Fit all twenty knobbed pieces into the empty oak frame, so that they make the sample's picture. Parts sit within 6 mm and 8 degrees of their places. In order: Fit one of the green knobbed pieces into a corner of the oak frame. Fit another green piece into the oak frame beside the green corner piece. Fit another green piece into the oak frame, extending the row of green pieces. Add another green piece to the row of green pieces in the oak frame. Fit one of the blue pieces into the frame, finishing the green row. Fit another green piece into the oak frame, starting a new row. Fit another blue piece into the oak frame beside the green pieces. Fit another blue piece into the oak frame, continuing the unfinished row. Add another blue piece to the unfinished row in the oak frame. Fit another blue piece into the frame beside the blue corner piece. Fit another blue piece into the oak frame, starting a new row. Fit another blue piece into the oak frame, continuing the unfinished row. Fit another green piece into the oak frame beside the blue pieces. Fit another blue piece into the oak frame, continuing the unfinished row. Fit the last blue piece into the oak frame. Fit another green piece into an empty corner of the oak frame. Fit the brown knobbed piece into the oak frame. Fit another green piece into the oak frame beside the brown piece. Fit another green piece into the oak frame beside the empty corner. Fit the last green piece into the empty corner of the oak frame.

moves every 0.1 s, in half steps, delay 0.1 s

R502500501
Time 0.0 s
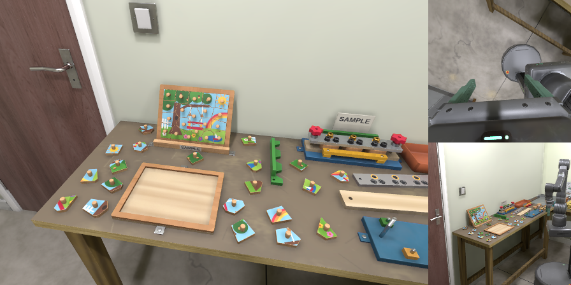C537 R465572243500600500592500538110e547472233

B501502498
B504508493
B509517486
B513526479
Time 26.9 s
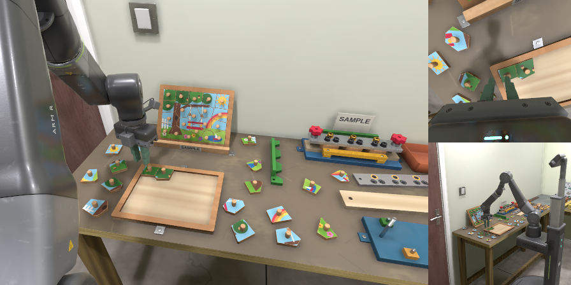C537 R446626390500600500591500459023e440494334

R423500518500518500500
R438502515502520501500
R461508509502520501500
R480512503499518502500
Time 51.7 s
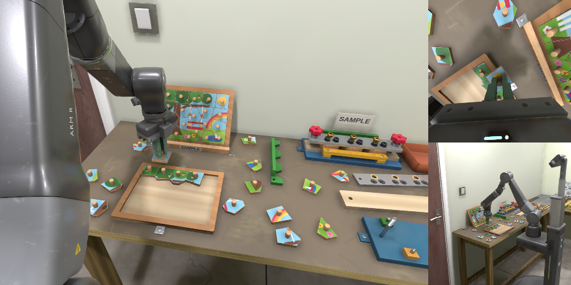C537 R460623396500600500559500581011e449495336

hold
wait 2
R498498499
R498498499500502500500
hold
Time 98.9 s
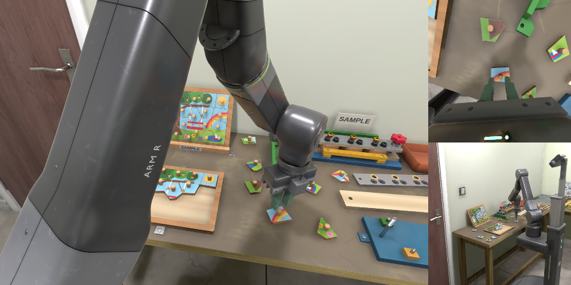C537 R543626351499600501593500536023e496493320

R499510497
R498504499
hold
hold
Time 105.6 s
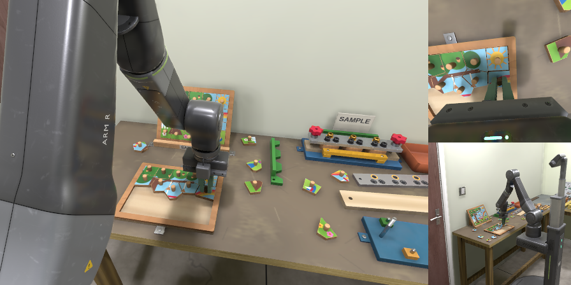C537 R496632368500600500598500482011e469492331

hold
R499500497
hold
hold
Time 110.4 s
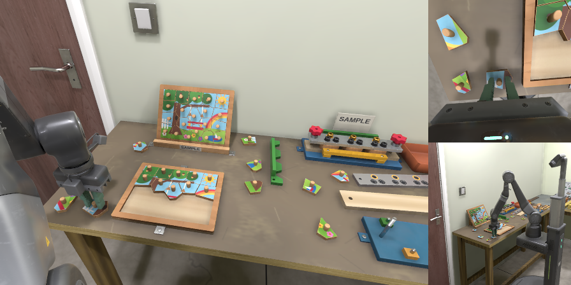C537 R423634355501600500599500484024e424489320

hold
R500500500
hold
hold
hold
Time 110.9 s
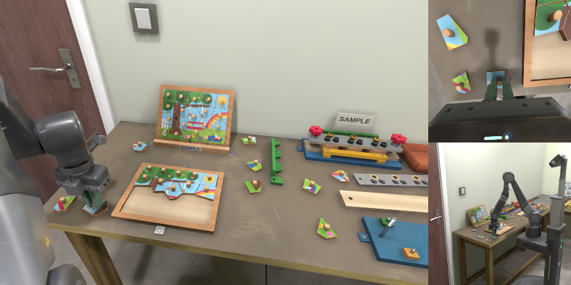C537 R423634355501600500599499484011e424489320

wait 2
R501480498
R503460499
R512452502500498500500
R525456509500496500500
R544468519500494500500
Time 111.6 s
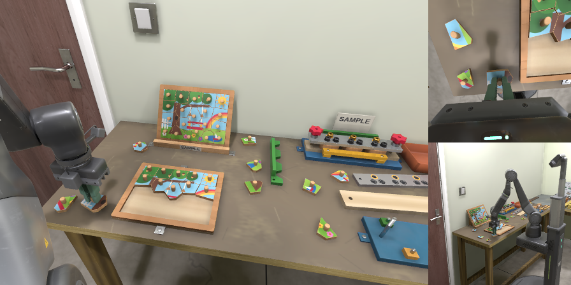C537 R424627355501600500599499485011e428485315

R566484526500494500500
R578496532500494500500
R582500534500494500500
R574504530500494500500
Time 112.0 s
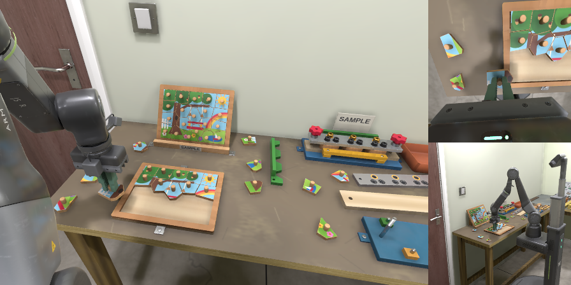C537 R436623361500600500599500489011e436483316

R564508525501492498500
R541516517501492498500
R521522507501494498500
R508518502500496500500
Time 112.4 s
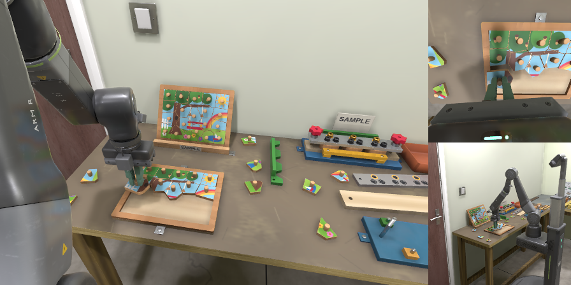C537 R449625367500600500600500495011e443486322

R501512498
R499506497
hold
hold
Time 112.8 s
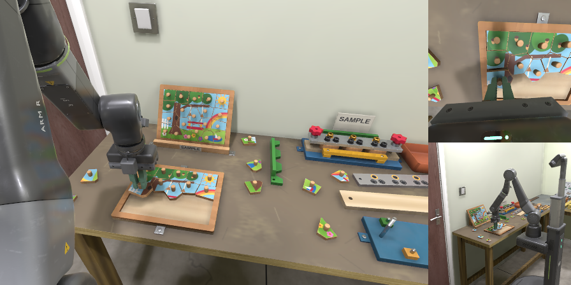C537 R450628367500600500600500497011e443487325

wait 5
R499502497500498500500
R498506499
R498510499
R501512498
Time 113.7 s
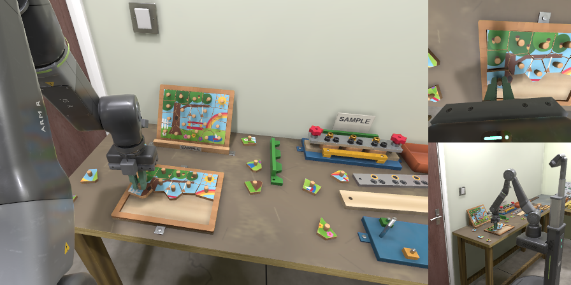C537 R450629367500600500600500497011e442488325

R501512498
R500510500
hold
R500500500
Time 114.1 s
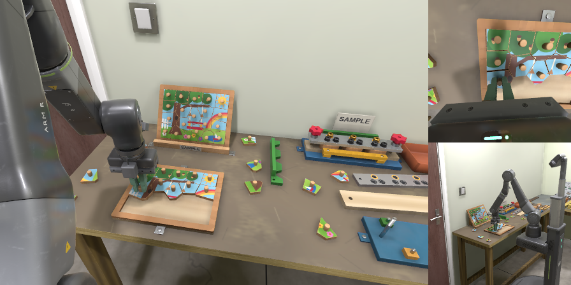C537 R450631367500600500600500497011e442489328

hold
hold
R501500498502500501512
hold
hold
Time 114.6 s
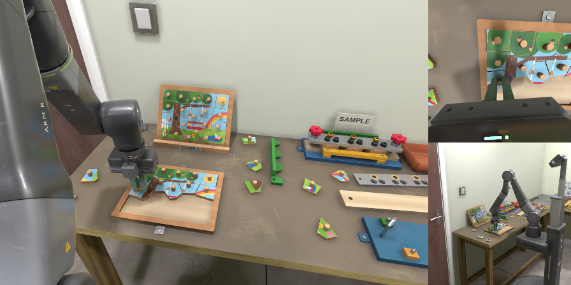C537 R450632367500600500600500497011e442490328

hold
hold
hold
R499482497
R500466500
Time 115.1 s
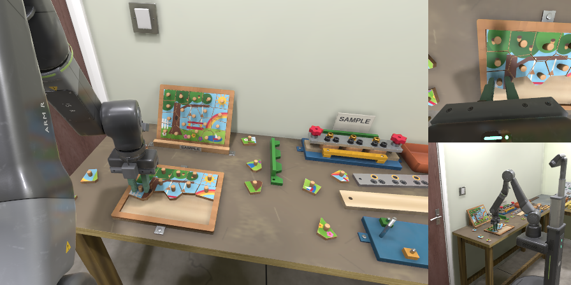C537 R450632367500600500600500497023e442490328

R497462510500506500500
R494472524500512500500
R487484550500516500500
R480494571500518500500
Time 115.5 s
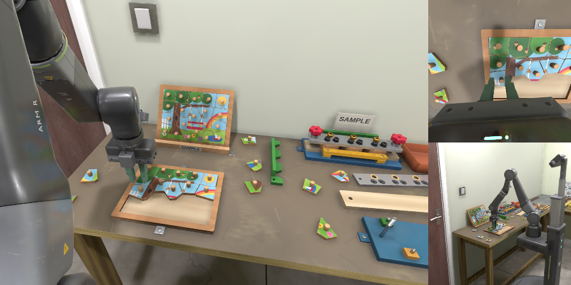C537 R449625371500600500600500491023e443487323

R477500587500518500500
R475500595500518500500
R474498600500518500500
R474498601500518500500
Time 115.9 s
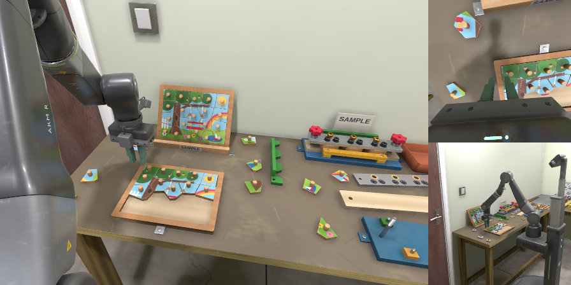C537 R444625391500600500598500478023e440492332

R474498600502518501500
R474500597502518501500
R478500584502518501500
R483504566500518500500
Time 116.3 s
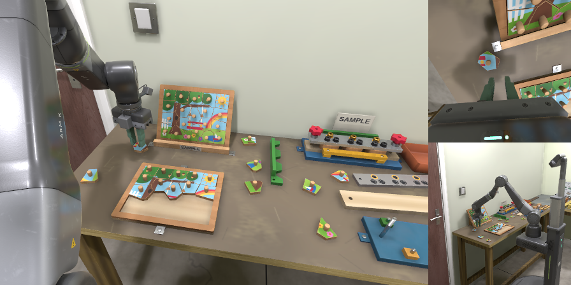C537 R438625413500600500594500465023e437502343

R489508542501518498500
R496514520503516499500
R499514506502512501500
R502510501502508501500
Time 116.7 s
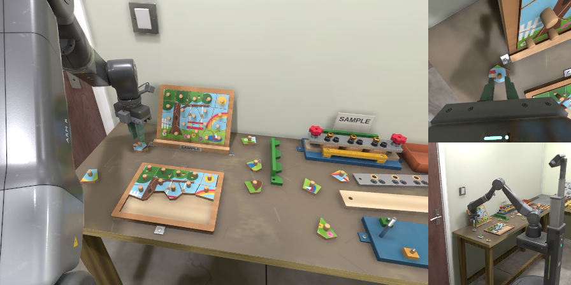C537 R435627421500600500588500453023e435509349

R501504498
hold
hold
hold
R501510498
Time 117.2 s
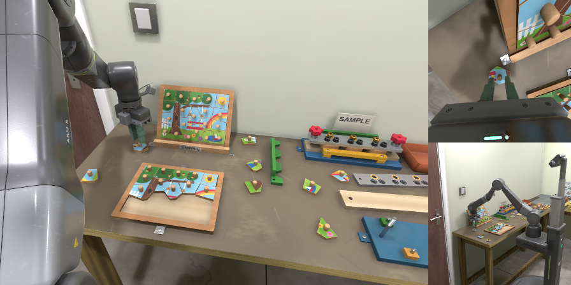C537 R435628421500600500587500451023e435510350

R501522498
R501524498
R501518498
R501508498
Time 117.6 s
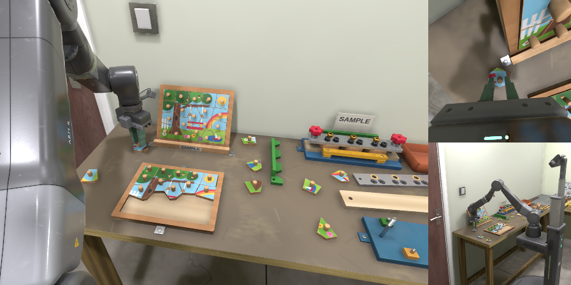C537 R435632421500600500587500451023e435512351

R501502498
hold
R501498498500500500477
hold
hold
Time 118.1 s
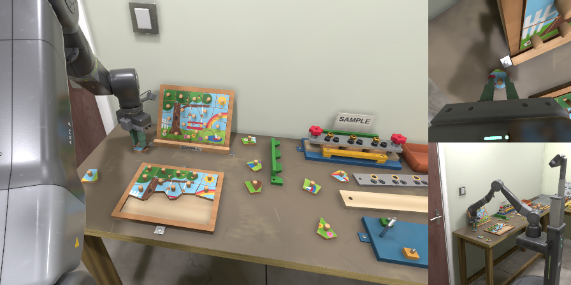C537 R435634421500600500587500451023e435512352

hold
hold
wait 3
R502480496
R502460496500496500500
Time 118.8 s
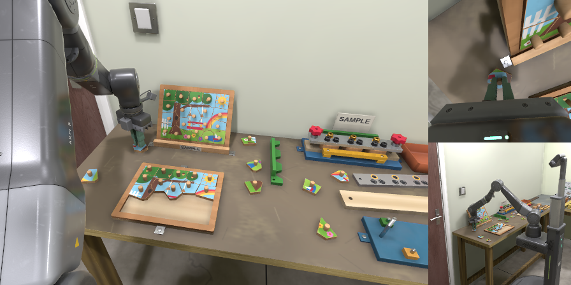C537 R435634421500600500587500451011e435512352

R503450495500486500500
R504454493500476500500
R506468489500468500500
R508484484500464500500
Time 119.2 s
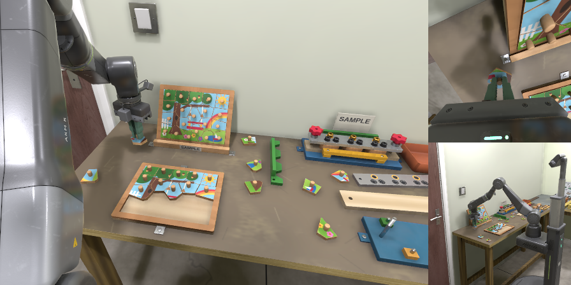C537 R436624420500600501593500463011e436507348

R511492479500462500500
R512496473500460500500
R513498471500460500500
R514498469500462500500
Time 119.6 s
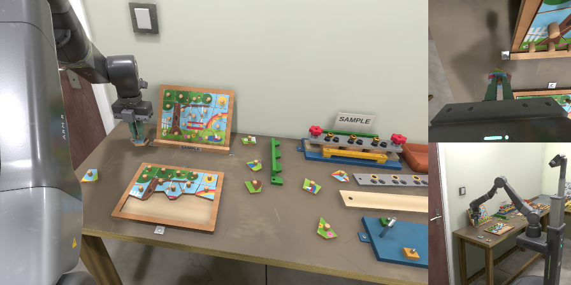C537 R438623416500600501599500488011e437504345

R514500469498462499500
R513500471498462499500
R513498471500462500500
R514498469500462500500
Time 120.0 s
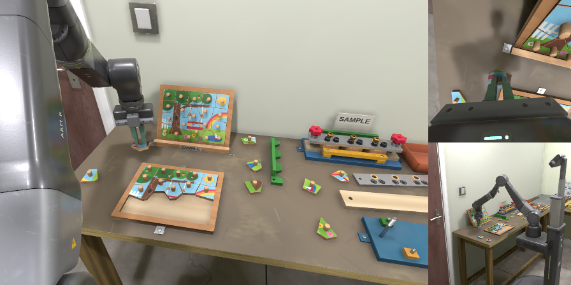C537 R441623410500600500599500517011e438501342

R514498469500462500500
R513498471500462500500
R513498471500462500500
R513498471500460500500
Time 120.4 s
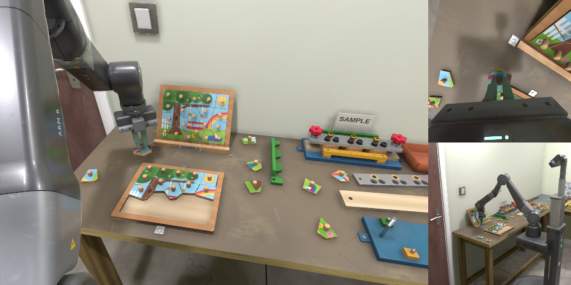C537 R444623403500600500588500548011e440498339

R513498471500460500500
R514498469500462500500
R514500469500462500500
R513498471500462500500
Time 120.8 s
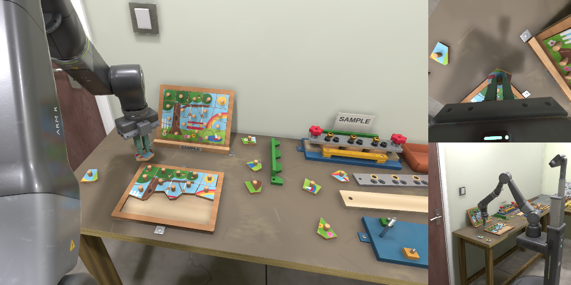C537 R446623398500600500573500569011e441495336

R513498471500462500500
R513498471500462500500
R513500471500462500500
R512498473500464500500
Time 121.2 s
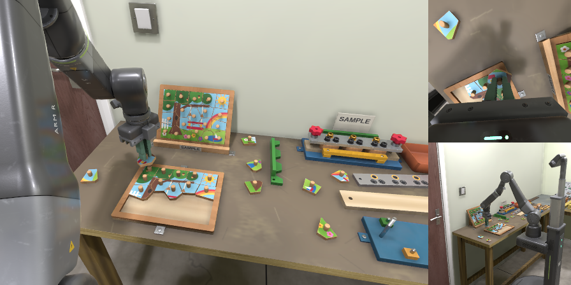C537 R449623391500600500547500588011e443493333

R508498481500478500500
R505500491500492500500
R501500498
hold
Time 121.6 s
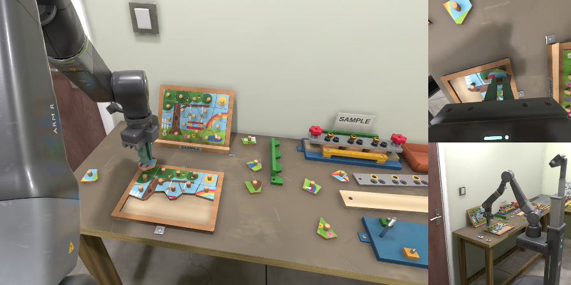C537 R451623388500600500534500594011e444491331

R502498496500498500500
R505498487500484500500
R510498476500470500500
R514498469500462500500
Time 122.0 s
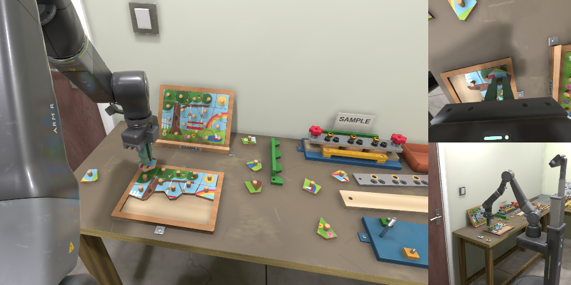C537 R451623386500600500526500597011e444491331

R514498469500460500500
R513498471500462500500
R513498471500462500500
R513498471500462500500
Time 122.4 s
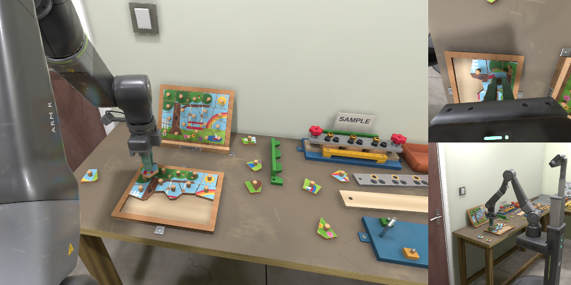C537 R454623380500600500497500600011e446489328

R513498471501462498500
R513500471501460498500
R512500468500460500500
R513498471500462500500
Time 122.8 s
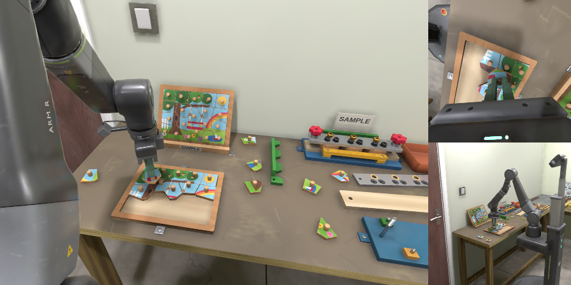C537 R457623374500600500468500595011e447487325

R514498469500462500500
R513498471500462500500
R513498471500462500500
R513500471500462500500
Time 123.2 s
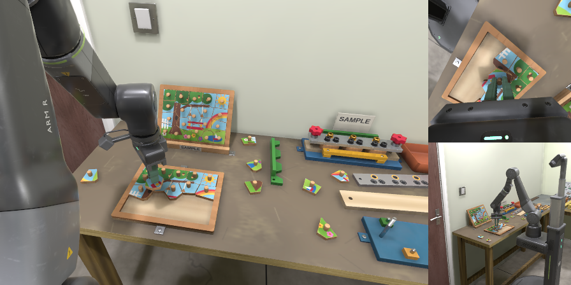C537 R460623368500600500442500581011e448485322

R512500473500462500500
R510498476500462500500
R508498481500460500500
R506504485500460500500
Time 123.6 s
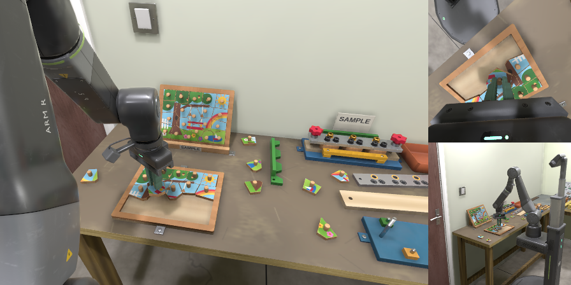C537 R463623363500600500421500561011e450484319

R503508490500462500500
R502516496500462500500
R501522498500464500500
R501520498500474500500
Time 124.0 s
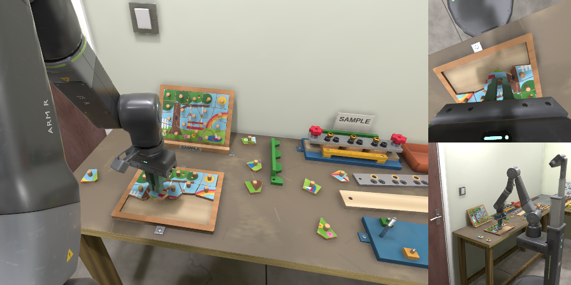C537 R463625361500600500407500536011e450484320

R499514497500484500500
R499506497500492500500
hold
hold
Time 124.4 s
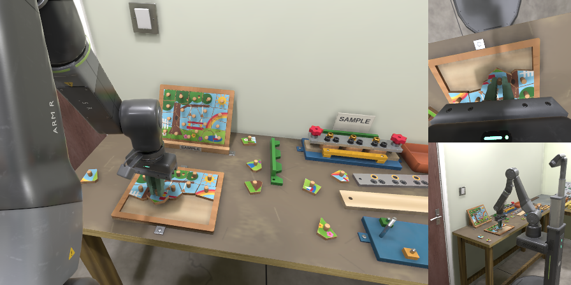C537 R463628361500600500403500525011e450486323

R500502500
R500506500
R501510498
R501512498
R500512500
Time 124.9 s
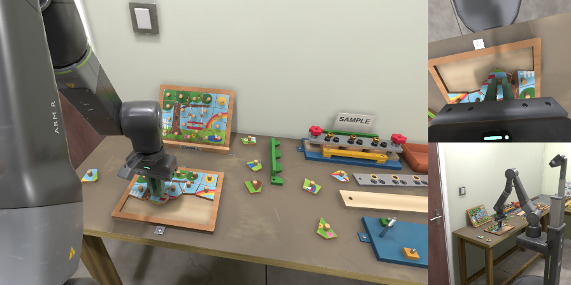C537 R463629361500600500403500525011e450487325

R500510500
hold
hold
hold
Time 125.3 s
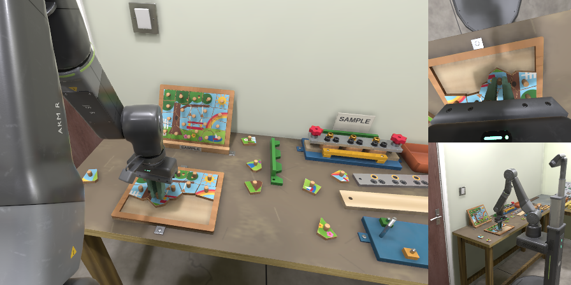C537 R463632362500600500403500525011e450488327

R500500500500500500512
hold
hold
R501500498
hold
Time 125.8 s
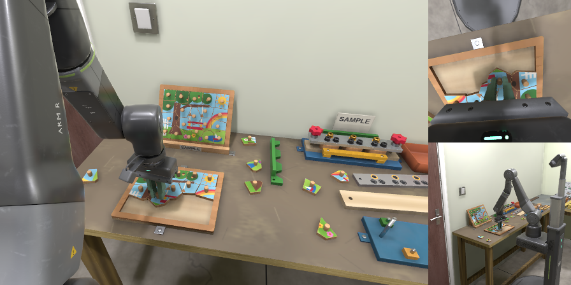C537 R463632362500600500403500525022e450488327

hold
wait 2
R501482498
R498466499
R488464496
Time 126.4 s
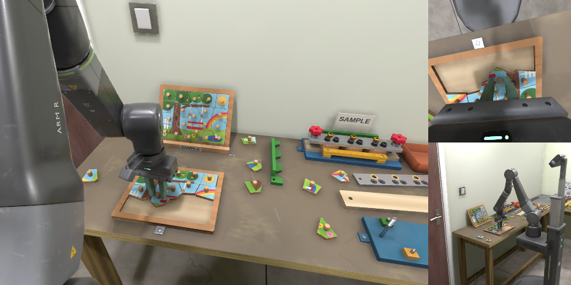C537 R463629362500600500403500525023e450487326

R475472496
R454484496
R432494496
R413500493
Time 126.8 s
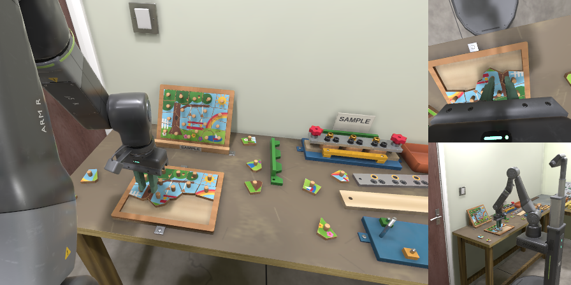C537 R456625361500600500403500525023e447484320

R403500492
R400498492
R400498492
R400500492
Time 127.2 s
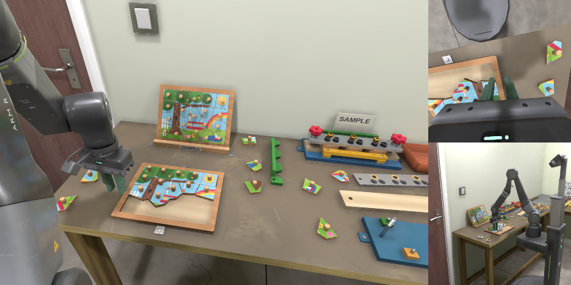C537 R438624360501600500403501525023e436484317

R399500494
R401500495501498503500
R406500493
R420500494
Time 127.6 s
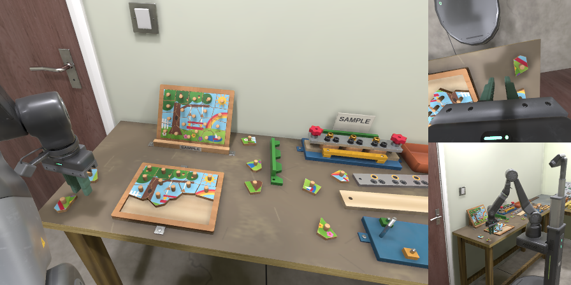C537 R413625359500600500403500525023e425485314

R435502495
R459510496
R480516499
R496514500
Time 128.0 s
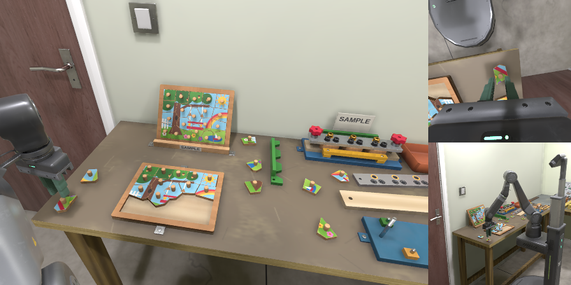C537 R401626358500600500403500524023e418488313

R500510500500500500500
hold
hold
hold
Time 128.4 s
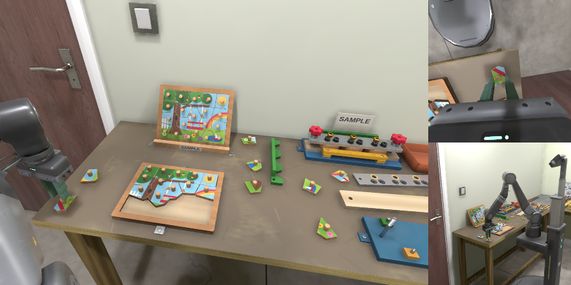C537 R400628358500600500403500525023e416489315

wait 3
R504500497
hold
R503498499
hold
hold
R503512499
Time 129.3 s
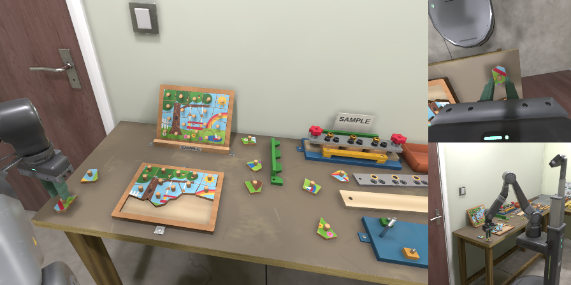C537 R401628358500600500403500524023e416489315

R503522499
R503524499
R501520498
hold
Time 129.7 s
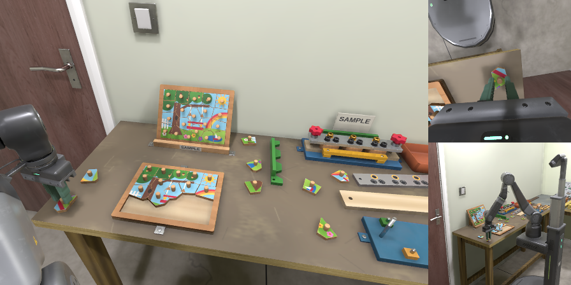C537 R401633358500600500403500525023e414491317

R501502498
hold
R503500499500500500477
hold
hold
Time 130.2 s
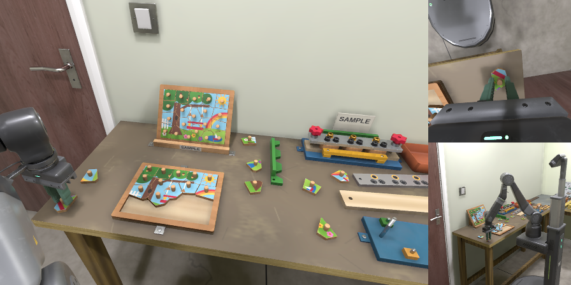C537 R401634358500600500403500524023e413492318

R501498498
hold
hold
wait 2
R503478499
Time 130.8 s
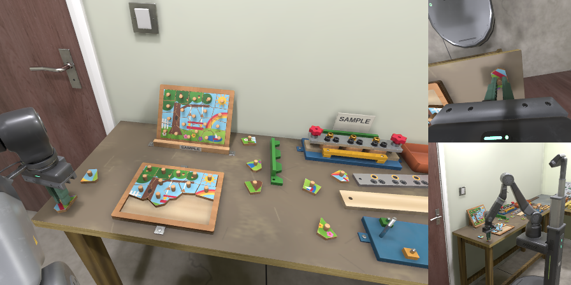C537 R401634358500600500403500524011e413492318

R503460499500504500500
R505452498502514501500
R510456498500524500500
R520468497500532500500
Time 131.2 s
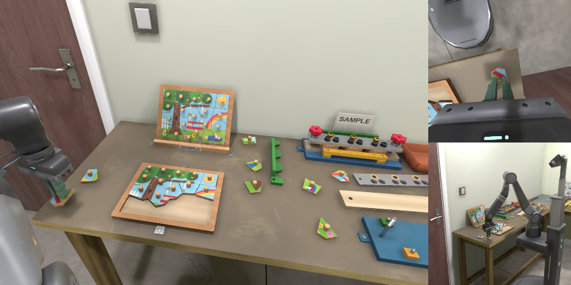C537 R401626358500600501405500531011e417488314

R529484497500536500500
R540496496500538500500
R547498497500538500500
R551498498500538500500
